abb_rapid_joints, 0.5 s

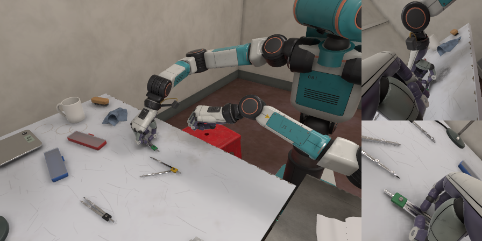R joints 49 74 -39 99 65 -57 22, 583 -434 8, 0 0 -100, 100 1 0, 0, tips 18 35 104, 19 58 104, 7 33 73, -8 29 66, -17 31 59. L joints 78 6 -79 103 34 -45 40, 478 -282 81, 19 -45 -87, -38 79 -48, 0, tips 22 -45 80, 18 -49 119, 6 -36 87, -9 -32 78, -20 -32 71. Torso joints 224. Camera 995 163 555, -60 -59 -54, -68 73 -6
T_ROB_R: MoveAbsJ [49.4,74.0,-38.8,98.8,64.6,-57.3,21.6], vmax, fine, tool0;
T_ROB_R: g_MoveTo 0.0;
T_ROB_R: Set_thumb [18.2,35.0,104.4];
T_ROB_R: Set_index [19.3,58.1,103.8];
T_ROB_R: Set_middle [7.2,33.0,73.0];
T_ROB_R: Set_ring [-7.7,28.6,66.3];
T_ROB_R: Set_little [-16.7,30.8,58.6];
T_ROB_L: MoveAbsJ [78.1,6.5,-78.6,103.3,33.7,-45.2,39.6], vmax, fine, tool0;
T_ROB_L: g_MoveTo 0.0;
T_ROB_L: Set_thumb [21.6,-44.8,79.9];
T_ROB_L: Set_index [17.8,-49.5,119.2];
T_ROB_L: Set_middle [6.1,-36.2,86.7];
T_ROB_L: Set_ring [-9.1,-31.6,78.4];
T_ROB_L: Set_little [-19.9,-32.2,70.9];
Set_torso [223.6];

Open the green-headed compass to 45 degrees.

T_ROB_R: MoveAbsJ [48.1,74.2,-39.2,99.9,63.5,-56.2,23.2], vmax, fine, tool0;
T_ROB_R: Set_thumb [18.0,36.6,101.9];
T_ROB_R: Set_index [19.5,54.3,101.6];
T_ROB_R: Set_middle [7.2,33.1,73.0];
T_ROB_R: Set_ring [-7.9,28.6,64.7];
T_ROB_R: Set_little [-16.5,31.2,59.8];
T_ROB_L: Set_thumb [21.2,-45.0,80.4];
T_ROB_L: Set_index [17.9,-49.0,119.0];
T_ROB_L: Set_middle [6.4,-36.4,86.8];
T_ROB_L: Set_ring [-9.1,-31.5,78.3];
T_ROB_L: Set_little [-19.1,-32.5,70.7];
